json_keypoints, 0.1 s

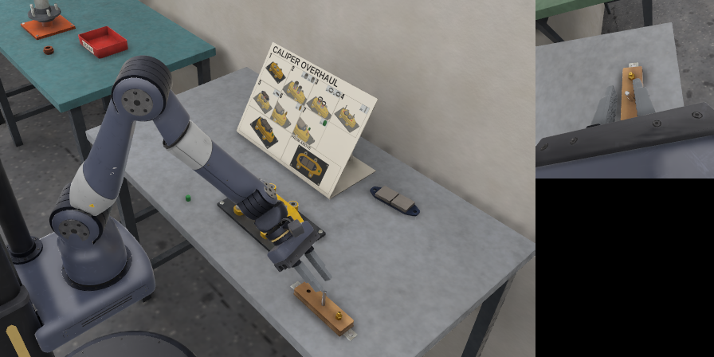R 392 -422 97, 19 -74 -64, -97 -23 -2, 26. Base. Camera -194 -954 1043, 49 59 -64, 77 -63 0
{"arm": {"points": [369.5, -332.9, 174.2, 414.8, -416.5, 97.4, 369.6, -427.3, 96.6]}, "base": [0.0, 0.0, 0.000]}

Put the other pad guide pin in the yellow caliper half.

{"arm": {"points": [370.2, -333.9, 172.0, 415.4, -417.5, 95.2, 370.3, -428.3, 94.4]}, "base": [-0.1, 0.0, 0.000]}
